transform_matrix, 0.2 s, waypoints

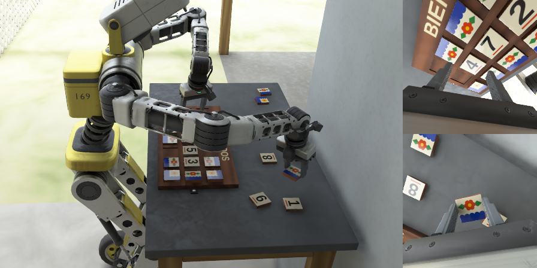R 587 -236 897, 18 15 -97, 65 -76 0, 50. L 288 137 902, -9 24 -97, -94 -34 0, 70. Base. Camera 165 -1304 1740, 9 83 -55, 100 -9 4
right matrix: 0.736 0.653 0.181 0.587 0.635 -0.758 0.152 -0.236 0.236 0.003 -0.972 0.897; gripper: 0.050
left matrix: 0.332 -0.939 -0.087 0.288 -0.909 -0.343 0.237 0.137 -0.253 0.000 -0.968 0.902; gripper: 0.070
base: 0.000 0.000 0.000

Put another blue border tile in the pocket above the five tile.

right matrix: 0.411 0.906 0.095 0.546 0.881 -0.422 0.212 -0.205 0.232 -0.003 -0.973 0.899; gripper: 0.041
left matrix: 0.536 -0.838 -0.103 0.345 -0.822 -0.546 0.159 0.172 -0.189 -0.001 -0.982 0.902
